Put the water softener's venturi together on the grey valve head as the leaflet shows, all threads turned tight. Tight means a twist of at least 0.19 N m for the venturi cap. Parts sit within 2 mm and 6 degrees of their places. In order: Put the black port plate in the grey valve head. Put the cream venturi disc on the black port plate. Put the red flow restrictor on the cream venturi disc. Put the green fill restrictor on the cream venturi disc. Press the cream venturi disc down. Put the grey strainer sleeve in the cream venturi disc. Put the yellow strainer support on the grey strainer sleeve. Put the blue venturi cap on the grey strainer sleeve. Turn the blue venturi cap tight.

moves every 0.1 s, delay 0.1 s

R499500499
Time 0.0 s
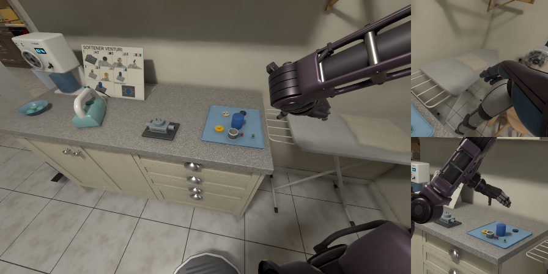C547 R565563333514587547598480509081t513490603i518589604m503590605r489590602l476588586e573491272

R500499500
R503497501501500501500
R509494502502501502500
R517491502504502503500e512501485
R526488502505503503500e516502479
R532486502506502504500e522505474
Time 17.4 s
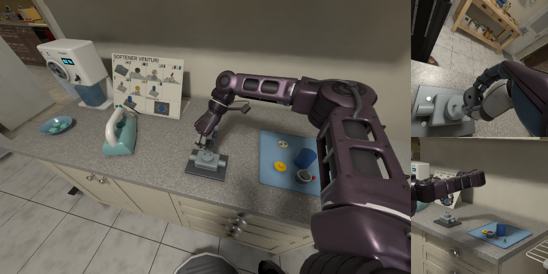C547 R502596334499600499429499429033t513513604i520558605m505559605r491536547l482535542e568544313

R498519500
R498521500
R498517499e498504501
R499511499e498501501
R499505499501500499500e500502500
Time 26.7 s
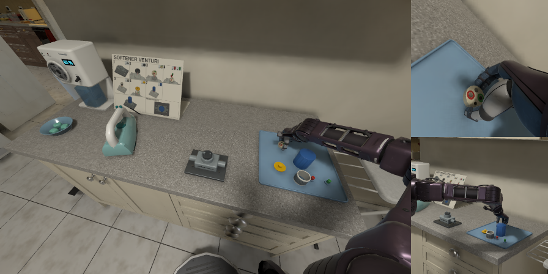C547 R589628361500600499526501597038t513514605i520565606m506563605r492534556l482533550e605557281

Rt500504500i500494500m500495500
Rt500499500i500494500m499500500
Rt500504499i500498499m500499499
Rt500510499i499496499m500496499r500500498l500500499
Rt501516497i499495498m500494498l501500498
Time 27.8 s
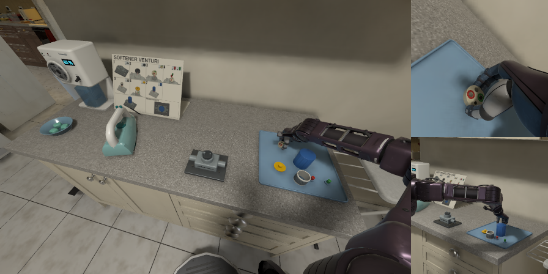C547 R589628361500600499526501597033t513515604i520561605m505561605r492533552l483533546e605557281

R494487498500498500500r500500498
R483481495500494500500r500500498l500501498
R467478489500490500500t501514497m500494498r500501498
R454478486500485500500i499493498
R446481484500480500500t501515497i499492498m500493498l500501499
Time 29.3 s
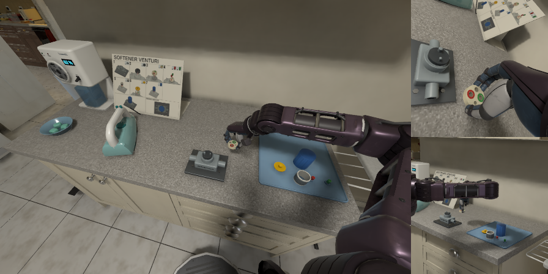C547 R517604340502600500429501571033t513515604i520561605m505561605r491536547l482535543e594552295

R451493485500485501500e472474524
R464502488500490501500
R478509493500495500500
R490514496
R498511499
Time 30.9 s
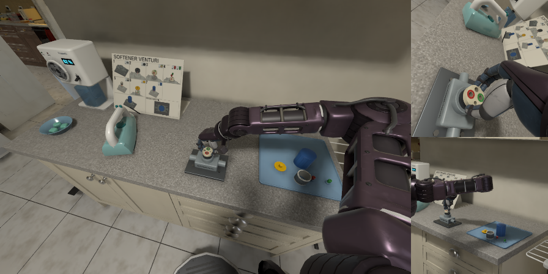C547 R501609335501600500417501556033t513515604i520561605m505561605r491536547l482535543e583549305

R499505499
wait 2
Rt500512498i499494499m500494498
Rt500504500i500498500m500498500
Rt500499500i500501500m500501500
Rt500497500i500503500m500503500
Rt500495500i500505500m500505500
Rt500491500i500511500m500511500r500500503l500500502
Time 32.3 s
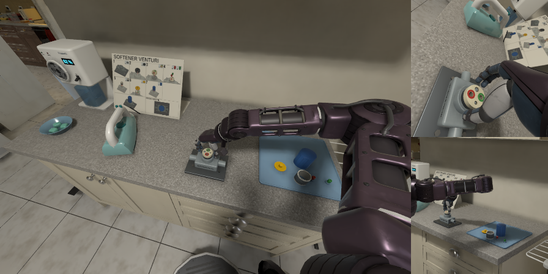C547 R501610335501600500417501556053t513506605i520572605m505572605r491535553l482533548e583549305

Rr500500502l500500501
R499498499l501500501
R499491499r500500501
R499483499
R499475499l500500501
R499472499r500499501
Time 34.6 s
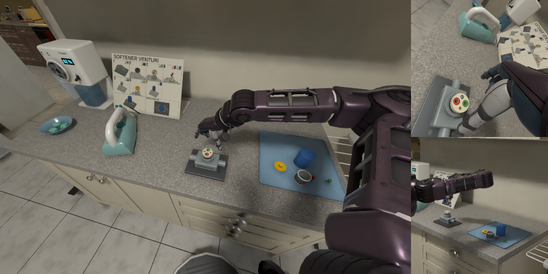C547 R502596335501600500417501556057t513491604i513586605m505536563r491533556l482533550e584542303

R524497495500506500500t500514501i500488501
R538500492500511500500t500512500i500489500
R548503490500515500500t500513500i500488500
R553505489500519500500t500512500i500489500
R554507489500522499500t500511500i500489500
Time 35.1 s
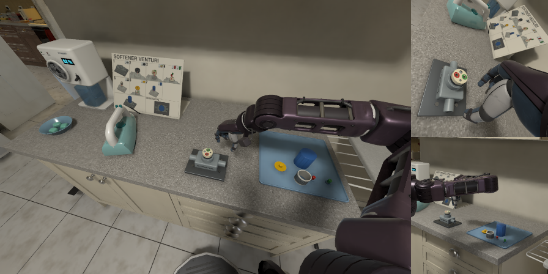C547 R522596332500600500432500573026t513512605i513566605m506536562r491533556l482533550e599546288

R555508489500525499500t500508500i500495500
R555507489500526500500t500499500i500497500
R555507489500527500500t500503499i500493499r500500499
R555507490500527499500t500502500i500498500
R555507490500528499500t500506499i500495499
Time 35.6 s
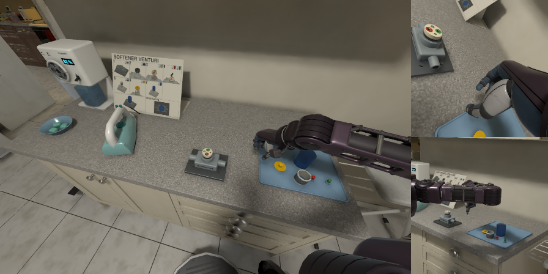C546 R552600327500600500473500596015t513519604i513556605m506536562r491533555l482533550e612554263

R555507490500528499500t500502500i500501500e508514456
R556508490500527500500i500501500e505515457
R556508490500525500500r500500501e502514460
R556508490500524499500e500511464
R555508491500522499500t500499500
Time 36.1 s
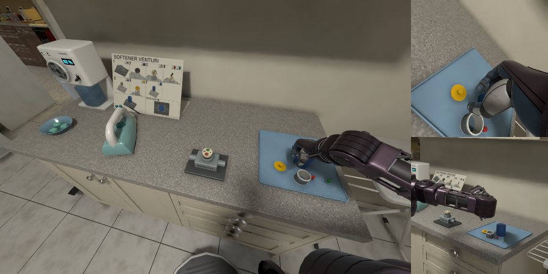C546 R585605321500600501524499597013t513521604i513557605m506536562r491533556l482533550e615561241

R551509491500518499500
R542512493500513499500
R530516495500509499500
R517517497500505500500e498506494
R506516499
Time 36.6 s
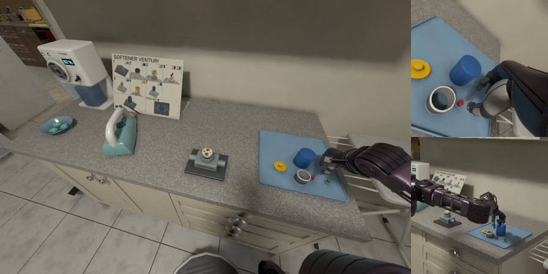C546 R601611318500600500541500591014t513520604i513557605m506536562r491533556l482533550e614563232

R500511500
hold
R499501501
R499500501
hold
hold
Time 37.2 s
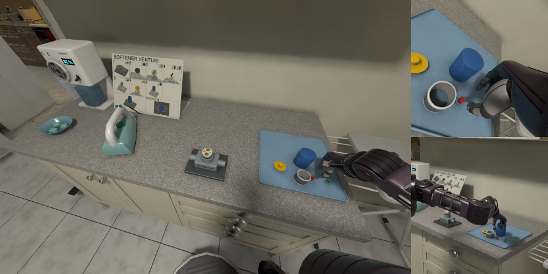C546 R602614318500600501541499591014t513520604i513557605m506536562r491533556l482533550e614564232

hold
R498499501
R498500502
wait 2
R499499500
R499500500
R498506500499501499500
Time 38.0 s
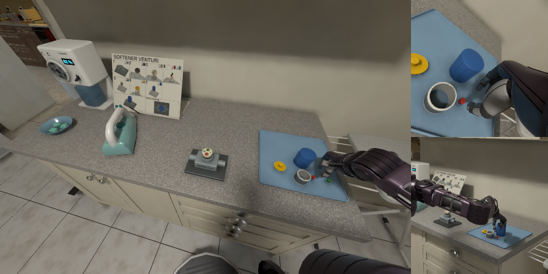C546 R602615318500600501541499591014t513520604i513557605m506536562r491533556l482533550e614564232

R498513501
R498519501
R498521501
R498518500
R499512500
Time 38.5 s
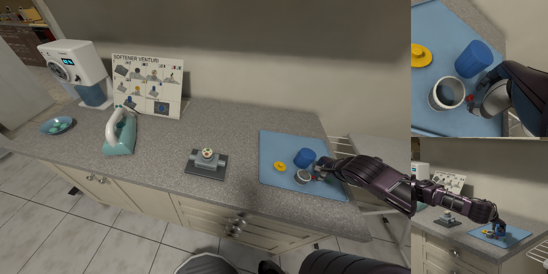C546 R601624318501600500542500591014t513520604i513557605m506536562r491533556l482533550e614563235

R499506500
hold
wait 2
Rt500504500i500496500
R498500500
Rt500504500i500496500
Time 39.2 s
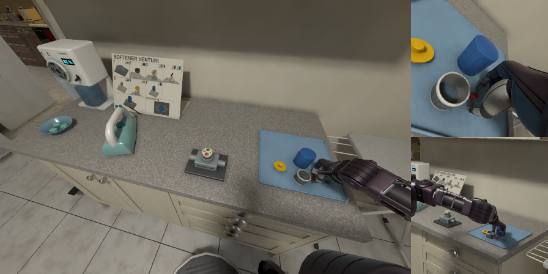C546 R601625318501600500542500591010t513523604i513555605m506536562r491533556l482533550e614563235

Rt500504500i500495500
hold
Rt500503500i500495500
Rt500503500i501495500
Rt500504500i501495500
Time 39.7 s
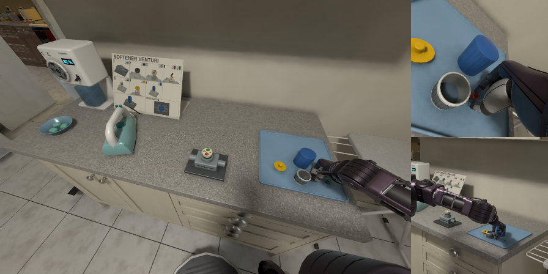C546 R601625318501600500541500591003t513527604i513550606m506536562r491533556l482533550e614563236

Rt500501500i500498499
Rt500505498i501493497m500500499r500500499l500500499
Rt501509497i502489496m500500497r500500497l500500498
Rt501512496i502488496l501500498
R498498500m500500497l501500498
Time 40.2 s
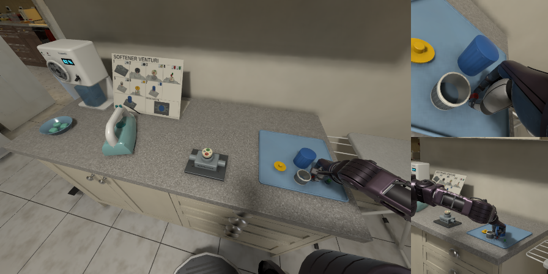C546 R601625318501600500541500591002t513528604i514548605m506536560r491533554l482533548e614563235

R498491500m500500497r500500498l501501498
R497481500r500500498e499502496
R492469501500498500500m500500497r500500498l500500498e499501497
R483460503500495500500r500500498l500500498e500498501
R469463505500493500500
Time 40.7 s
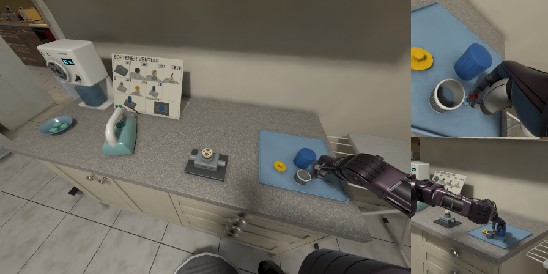C546 R599616319501600500540500592001t513528604i513548605m506536556r492533551l482534546e614563234

R456469507500492500500m500500498r500501498l500500498
R448478509499491500500
R444485510499490500500
R443491509500490500500m500501498r500501498l500501499
R442492509500489500500
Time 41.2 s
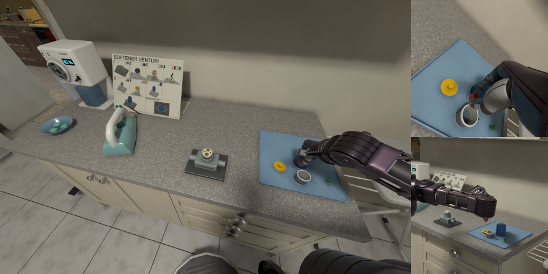C546 R575603323501600500525500597001t513528604i513548605m506537554r492534549l482534544e614558252

R442492509500488501500
R442493509500488501500
R442493508500488500500
R442492508500489500500
R442492508500489501500e468480551
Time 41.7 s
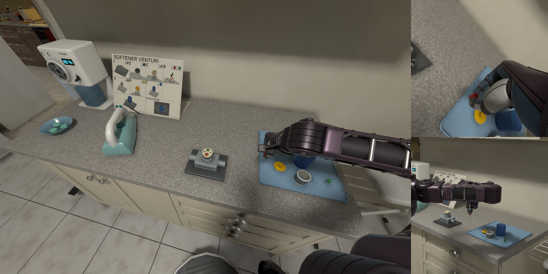C547 R542599327501600500502500600002t513528604i513548605m506538553r492535547l482535543e605550280

R442492509500489501500e462471548
R443492509500490500500e459464543
R444492508500491500500e452464538
R446493507500492500500e453472532
R450496506500493501500e455484526
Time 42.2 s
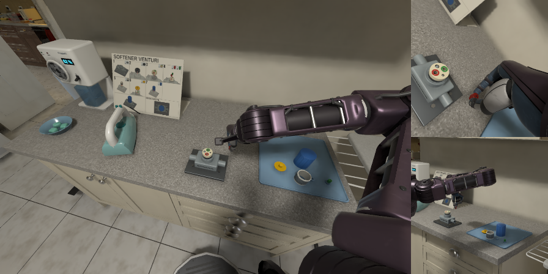C547 R516595332501600500486500599002t513528604i513548605m506538553r492535547l482535543e582533302

R461504504500495501500e466496520
R474511503t503511497r500501499e477503514
R488514501
R496513499
R499507499501499500500
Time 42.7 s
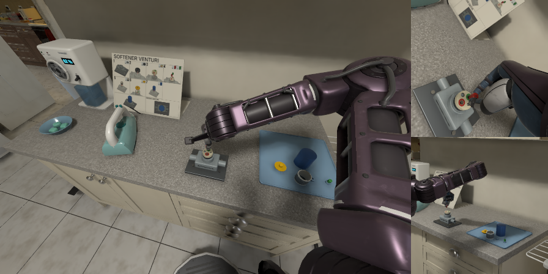C547 R501600334500600500481500598002t514528604i513548605m506538553r492536547l482535543e570533309

hold
R499500499
Rt500511496
hold
hold
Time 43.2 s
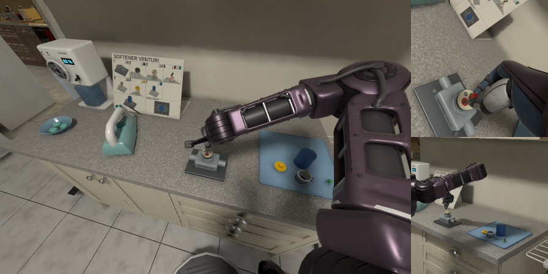C547 R501600334500600500480500598002t514528604i513548605m506538553r492536547l482535543e570534310

hold
R500499498
hold
hold
hold
R499504498
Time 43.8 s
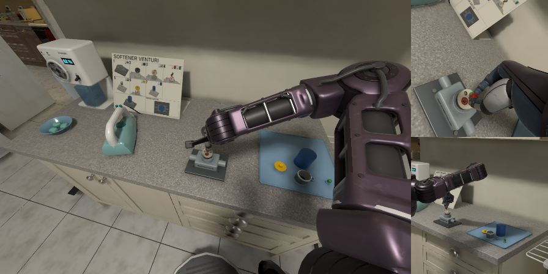C547 R501600333500600500480500598002t513528604i513548605m506538553r492536547l482535543e570534310

R499508497
R499509497
R499507498
R499504499
hold
